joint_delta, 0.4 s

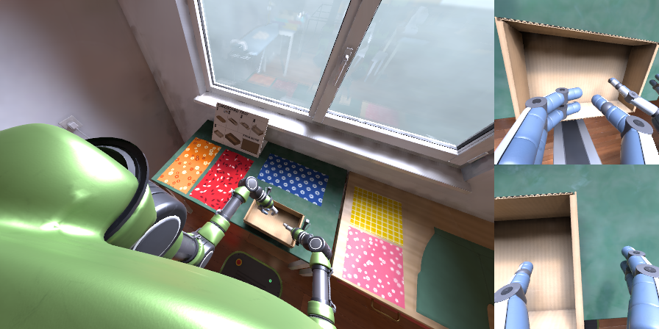R joints -7 -18 91 46 -55 67, 407 -124 49, 41 -1 -91, 0 -100 2, 126, tips 0 -75 145, 12 74 147, -12 74 147. L joints -5 -6 92 54 -85 88, 410 66 119, -1 -24 -97, -4 -97 24, 15, tips 0 31 146, 12 -1 142, -12 -1 142. Torso joints 775. Base. Camera 96 31 1010, 50 25 -83, 45 -89 0

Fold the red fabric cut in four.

R500542581449290630500t500500500i500500499m500500500 L605513456481440417499t500500499i500500500m500500500 B500500500
